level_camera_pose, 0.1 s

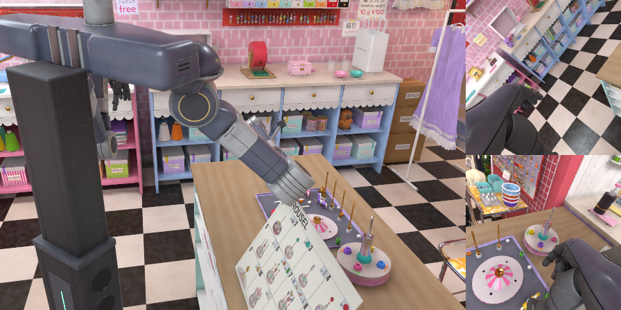R 213 661 1113, 24 94 24, 73 -1 -68, 37, tips 15 11 124, 15 82 125, 6 44 74, -10 40 66, -22 39 60. L -394 499 1422, 0 100 -1, -15 -1 -99, 96, tips 15 12 123, 21 -106 124, 4 -106 125, -13 -107 122, -28 -104 102. Base. Camera 858, 1 44 90, 100 -3 0
R553665528524594524573499432037t500500500i500500500m500500500r500500500l500500500 L401625605500600499485499401096t500500500i500500500m500500500r500500500l500500500 B500500500

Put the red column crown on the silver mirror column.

R547671538523594526576500435037i500499500m499500499
